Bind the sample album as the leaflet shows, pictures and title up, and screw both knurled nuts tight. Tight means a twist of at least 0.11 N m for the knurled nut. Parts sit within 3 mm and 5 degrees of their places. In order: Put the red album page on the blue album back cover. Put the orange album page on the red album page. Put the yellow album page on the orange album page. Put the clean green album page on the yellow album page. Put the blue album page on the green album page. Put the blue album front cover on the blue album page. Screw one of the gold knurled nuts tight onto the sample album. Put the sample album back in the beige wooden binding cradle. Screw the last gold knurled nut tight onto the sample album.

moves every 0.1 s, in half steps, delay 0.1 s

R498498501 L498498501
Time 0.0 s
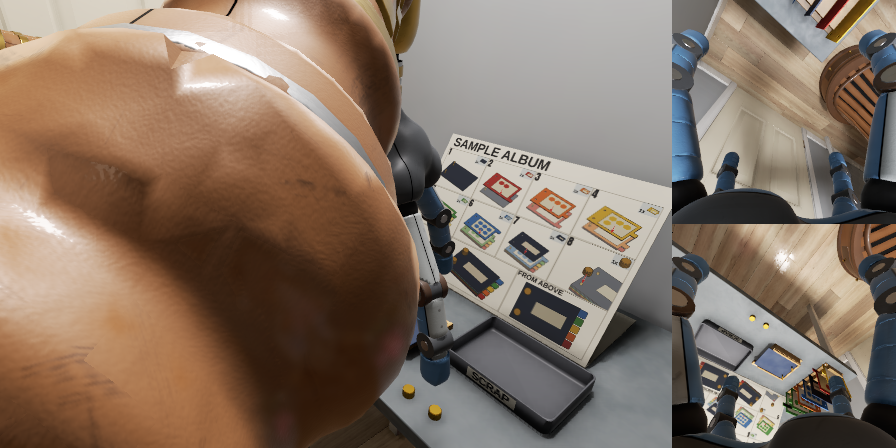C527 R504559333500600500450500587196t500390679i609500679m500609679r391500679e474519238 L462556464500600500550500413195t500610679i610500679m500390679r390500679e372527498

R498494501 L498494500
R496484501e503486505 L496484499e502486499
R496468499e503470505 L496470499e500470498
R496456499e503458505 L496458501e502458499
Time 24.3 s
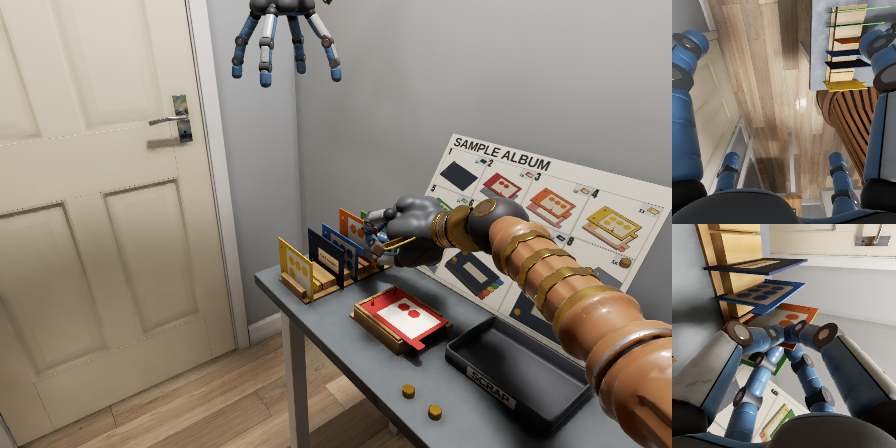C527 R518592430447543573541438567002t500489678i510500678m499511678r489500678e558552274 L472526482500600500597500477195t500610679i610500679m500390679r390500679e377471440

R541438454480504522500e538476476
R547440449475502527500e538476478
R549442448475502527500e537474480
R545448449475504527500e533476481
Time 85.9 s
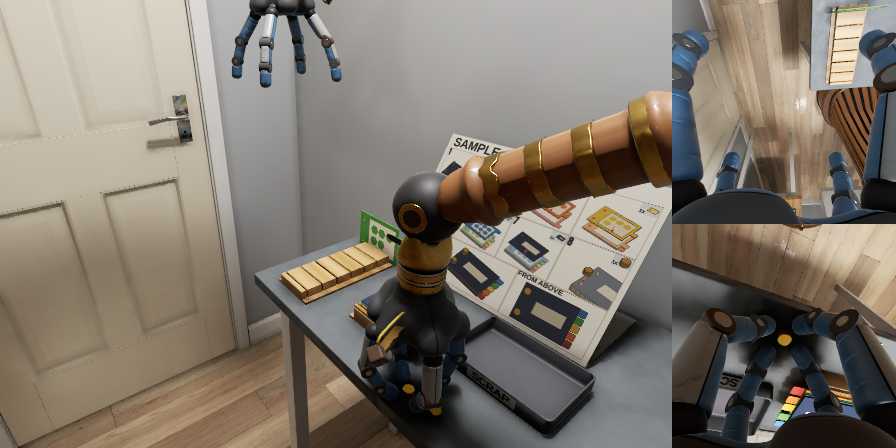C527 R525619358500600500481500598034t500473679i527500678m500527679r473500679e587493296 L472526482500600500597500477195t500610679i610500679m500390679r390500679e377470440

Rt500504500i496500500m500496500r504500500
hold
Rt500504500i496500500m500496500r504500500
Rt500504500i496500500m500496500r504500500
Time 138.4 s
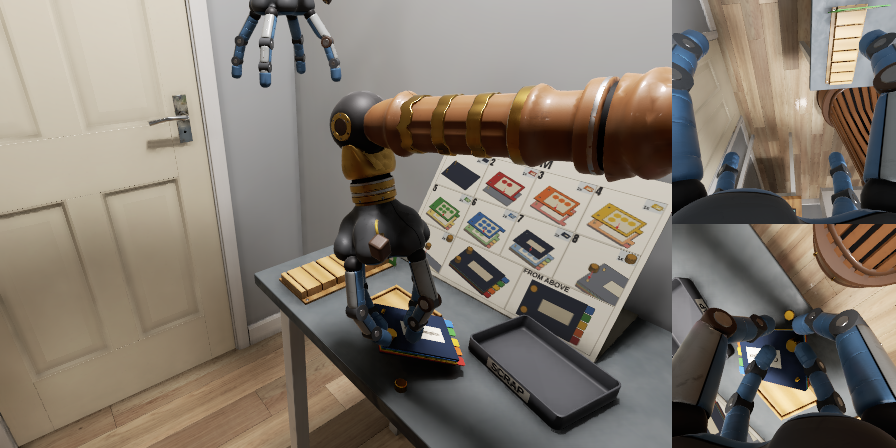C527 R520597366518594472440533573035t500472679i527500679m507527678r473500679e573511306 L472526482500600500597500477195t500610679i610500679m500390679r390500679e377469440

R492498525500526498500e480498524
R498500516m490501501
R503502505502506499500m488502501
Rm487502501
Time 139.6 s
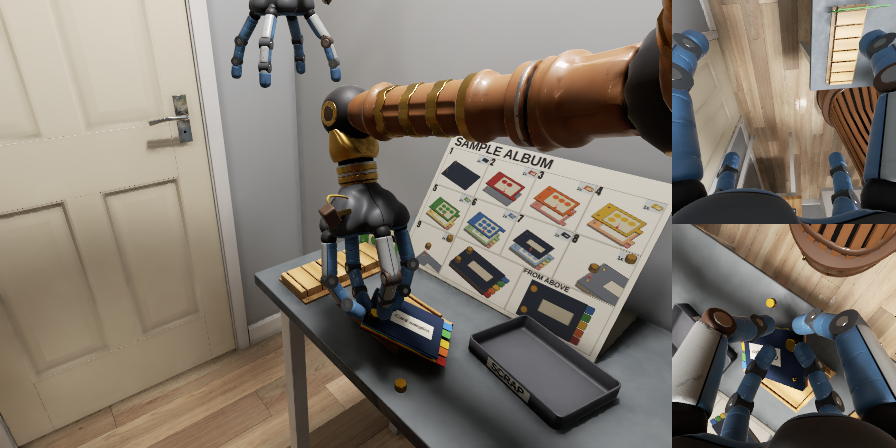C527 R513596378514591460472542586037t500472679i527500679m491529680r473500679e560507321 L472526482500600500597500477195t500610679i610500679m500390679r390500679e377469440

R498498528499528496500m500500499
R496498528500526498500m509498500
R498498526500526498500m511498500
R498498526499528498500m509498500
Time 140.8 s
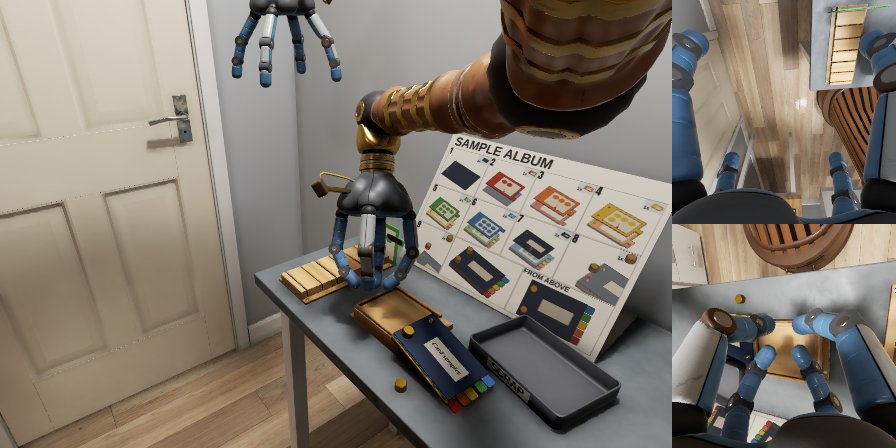C527 R513599397494587451527549583035t500472679i527500679m500527679r473500679e541508333 L472526482500600500597500477195t500610679i610500679m500390679r390500679e377469440

R501498496
hold
R501496494502502500500t500497500i503500500m500503500r497500500
R509484488509512498500t500492500i509500500m500508500r492500500e540492478
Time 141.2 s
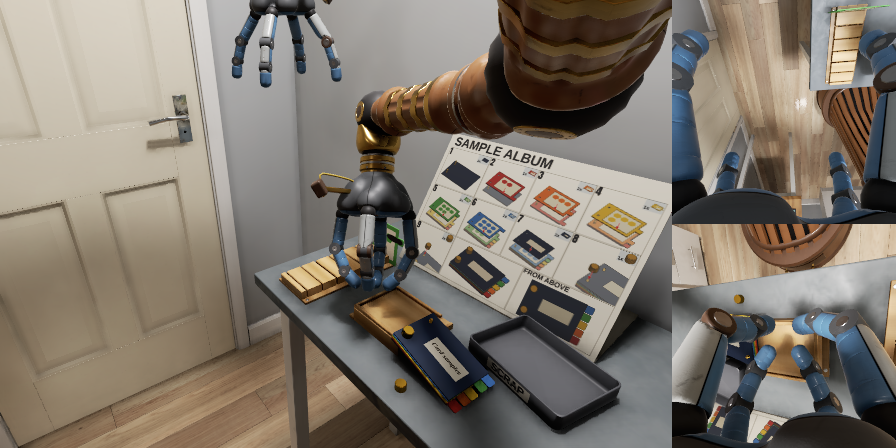C527 R514599397495587452528548583035t500472679i527500679m500527679r472500679e541508333 L472526482500600500597500477195t500610679i610500679m500390679r390500679e377469440

R520472478518522494500t500487500i514500500m500514500r487500500e583490453
R528470469522528493500t500484500i517500500m500517500r483500500
R529474464522530493500t500483500i518500500m500518500r482500500
R531482462522530495500t500483500i518500500m500518500r481500500
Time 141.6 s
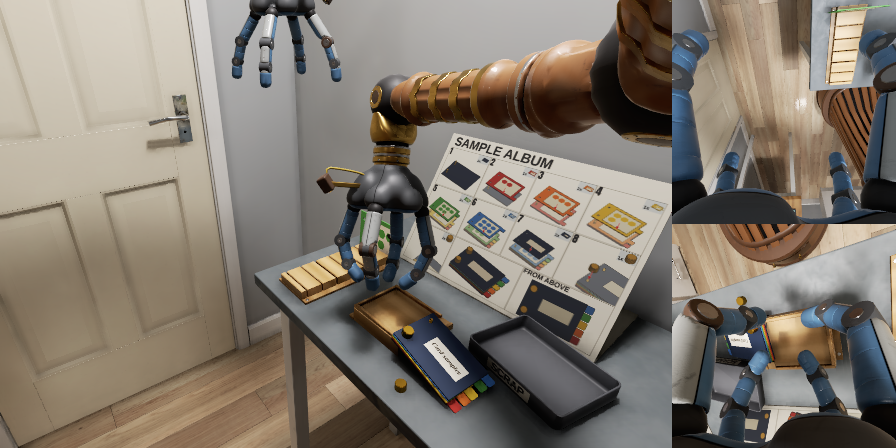C527 R519594392492594467547532582072t500454679i545500679m500545679r455500678e562507319 L472526482500600500597500477195t500610679i610500679m500390679r390500679e377469440

R534494459522530495500t500487500i515500500m500515500r485500500
R537504455522528495500e563516416
R540508452522528495500e557516415 L499498498
R542510450520530494500
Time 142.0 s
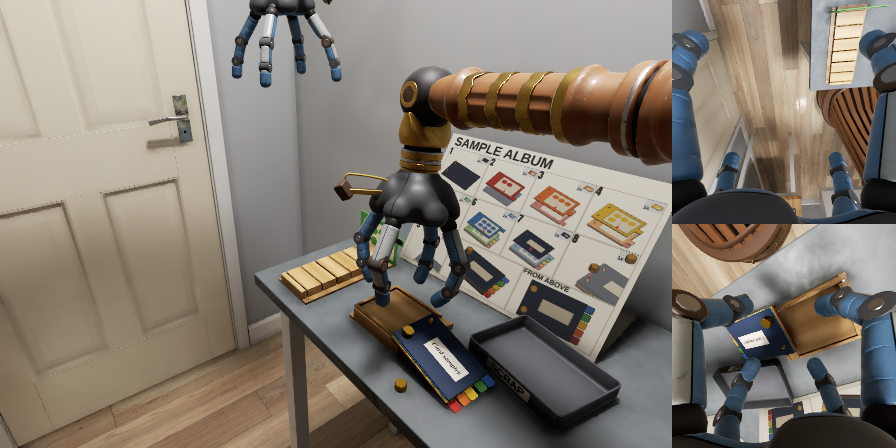C527 R527594384491599487565516574099t500441679i560500679m500559679r440500679e578511299 L472526482500600500597500477195t500610679i610500679m500390679r390500679e377469440

R542512450520530494500
R540512452522528493500
R537510455520526492500
R521506470511516496500e513512452
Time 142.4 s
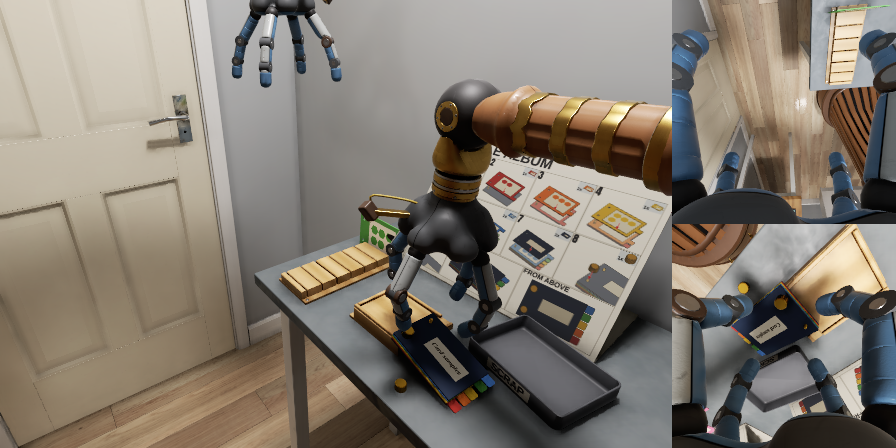C527 R537597374495600505581501559100t500441679i560500679m500560679r440500679e586517278 L472526482500600500597500477195t500610679i610500679m500390679r390500679e377469440

Re505498489
hold
hold
Rt500499500
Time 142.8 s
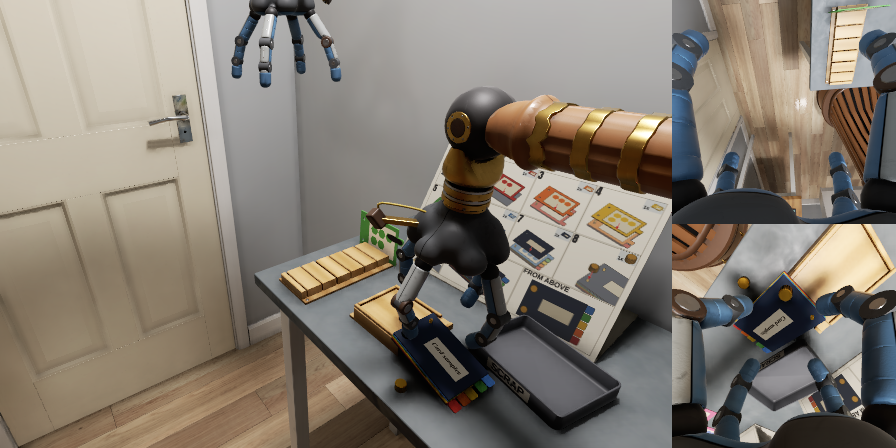C527 R537598373496600506582500557100t500441679i560500679m500560679r440500679e587517276 L472526482500600499597500477195t500610679i610500679m500390679r390500679e377469440

R501498496t500492502i511500502m500507502r487500503
Rt500481503i536500502m500523503r464500503
Rt500462502i559500495m500539502r441500495
Rt500462499i568500480m500540498r433500479
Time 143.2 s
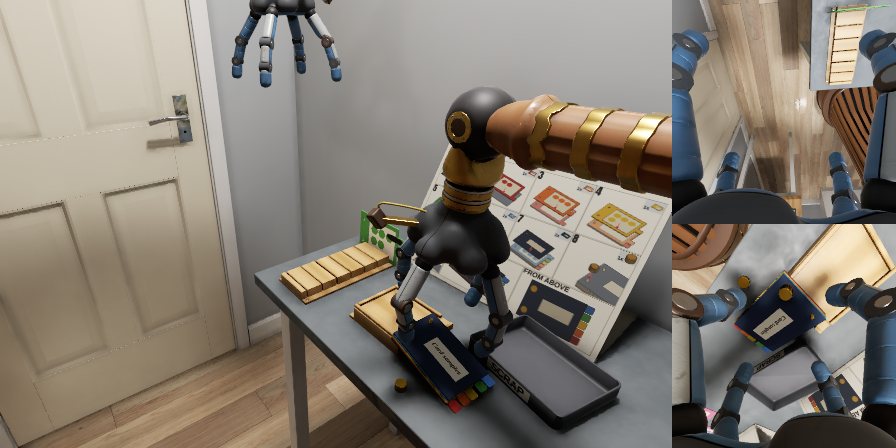C527 R538598373496600506582500557129t500426682i583500682m500575682r416500683e587517276 L472526482500600500597500477195t500610679i610500679m500390679r390500679e377469440

Rt500472496i544500482m500528496r452500477
Rt500487497i523500486r475500484
Rt500494498i512500490r490500492
Rr495500496
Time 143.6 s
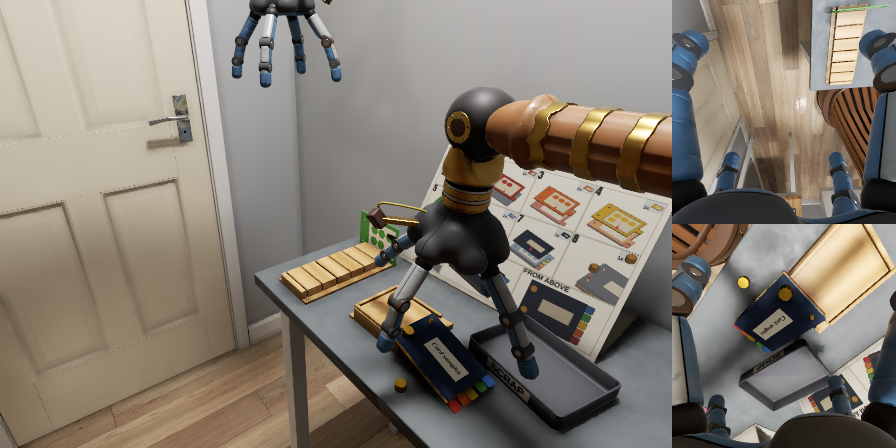C527 R537598373496600506582500557196t500391679i641500662m500609679r357500660e587517276 L472526482500600500597500477195t500610679i610500679m500390679r390500679e377469440

R499500496t500507500m500497500
R499508496502500500500t500514500m500492500
R499518498504500501500m500488500
R499524496504500501500t500508500m500489500
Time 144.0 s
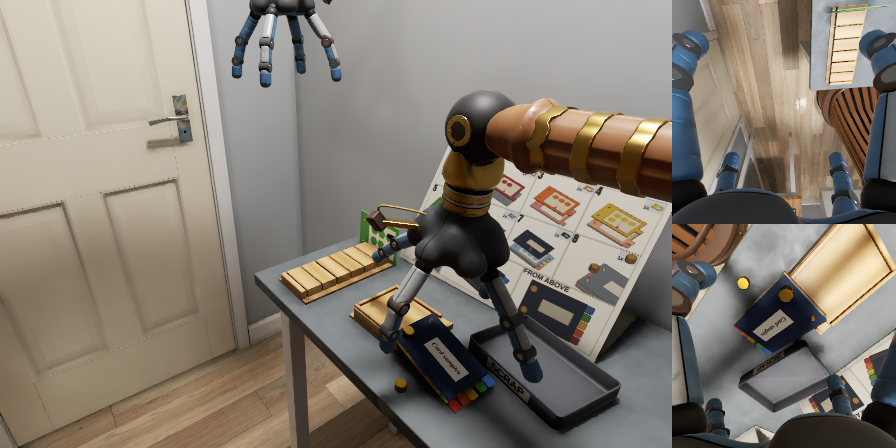C527 R537600373495600507582500557179t500403679i646500657m500601679r355500658e586519275 L472526482500600500597500477195t500610679i610500679m500390679r390500679e377469440

R499526494503500503500t500505500m500489500
R501526496t500504500m500489500
R501524496504500501500t500505500m500489500
R499520496t500506500m500489500
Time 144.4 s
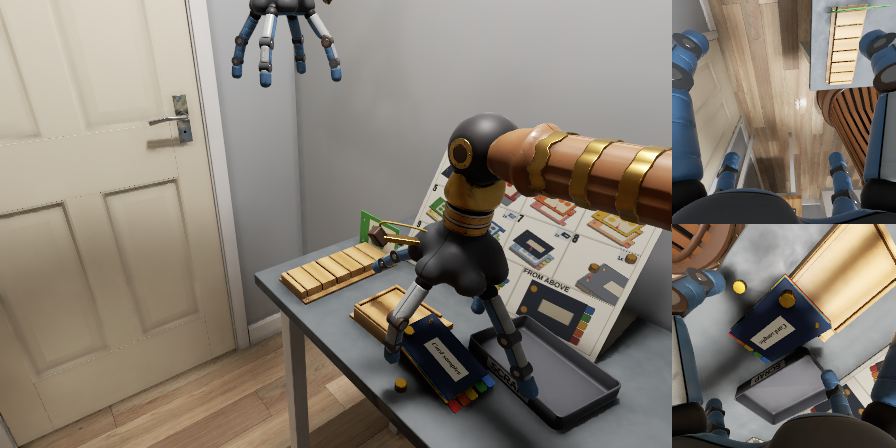C527 R537605373494599508582500557161t500408679i646500657m500589679r355500658e585521273 L472526482500600500597500477195t500610679i610500679m500390679r390500679e377469440

R497516495t500507500m500489500e499506498
R499512496502500500500t500508500m500489500e500502500
R501510496t500508500m500488500
R500514498502500500500t500508500m500488500
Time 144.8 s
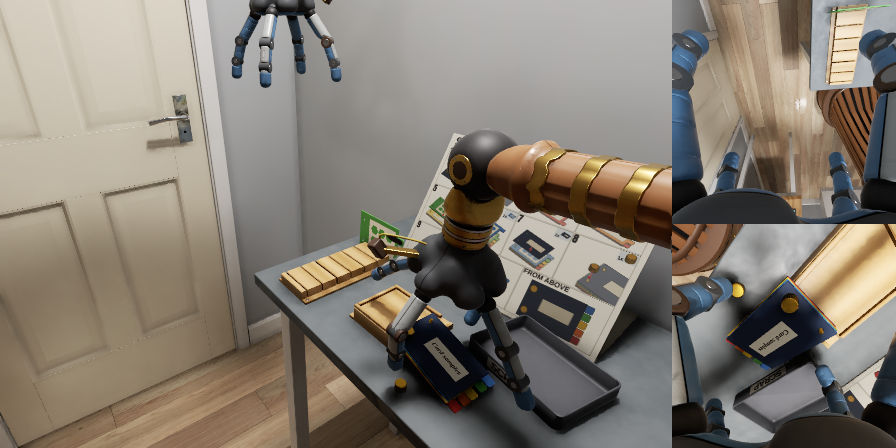C527 R537609373494599510582500557136t500418679i646500657m500574679r355500658e585524271 L472526482500600500597500477195t500610679i610500679m500390679r390500679e377469440

R499518498t500508500m500488500
R500516498t500508500m500489500
R500512498t500508500m500495500
R499508498t500510500m500496500
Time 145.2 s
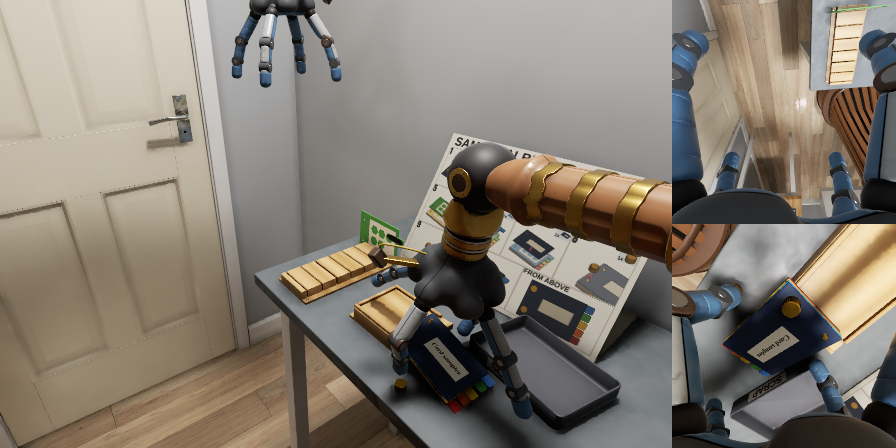C527 R537613373493599510582499557115t500427679i646500657m500562679r355500658e584525271 L472526482500600500597500477195t500610679i610500679m500390679r390500679e377469440

R499506496t500512500
Rt500501499i500500501m500494499
Rt500504499i498500502m500489498r504500504
Rt500505500i500500501m500498500r499500500
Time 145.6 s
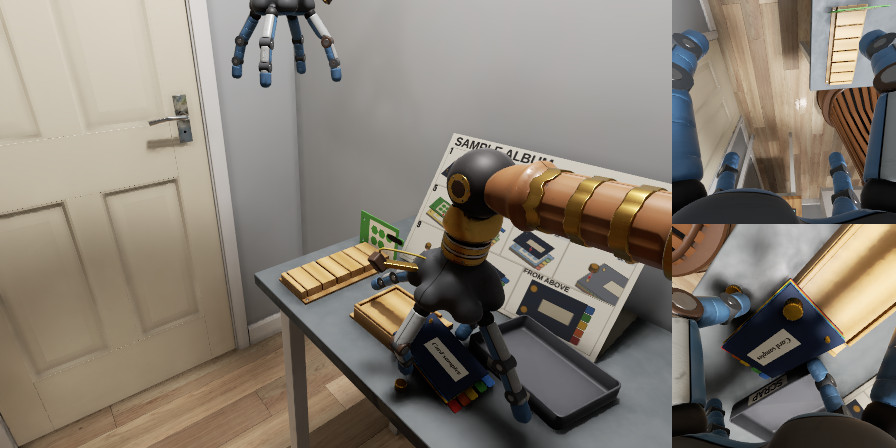C527 R537614373493599510582499557102t500436679i647500657m500557679r355500658e583526271 L472526482500600500597500477195t500610679i610500679m500390679r390500679e377469440

Rt500504501m500496501
Rt500504501m500502501
Rt500505500
Rt500506500
